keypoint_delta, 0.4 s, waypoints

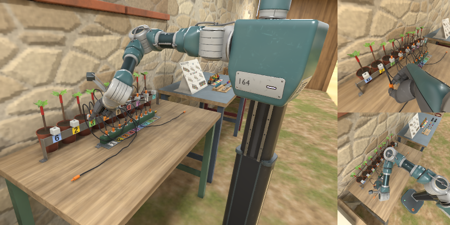R -292 339 760, -63 78 -1, -2 0 100, 1, tips 14 36 124, 16 59 125, 6 45 63, -10 43 57, -22 42 51. Base. Camera 558, 2 37 93, 100 -6 0

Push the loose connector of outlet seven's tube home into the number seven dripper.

R500500500500500504500500495t501507498i501494498m500500500r500500500l500500501 B434483499
